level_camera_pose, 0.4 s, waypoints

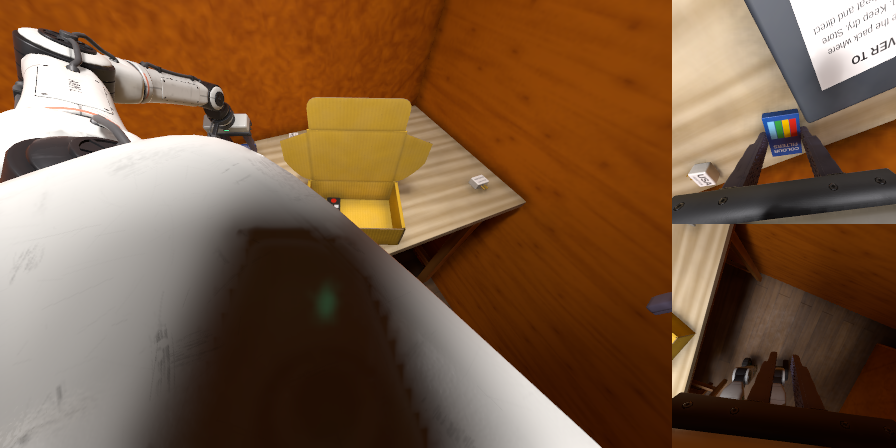R 400 272 60, 0 100 0, 57 0 -82, 24. L -335 524 697, -2 93 37, -100 0 -5, 56. Base. Head 50 55. Camera 1345, 0 82 57, 100 0 0
R600568265500600500557500418024 L416631424498593537400500495056 B500500500 E500500

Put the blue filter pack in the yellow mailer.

L417628424499593537400500496052
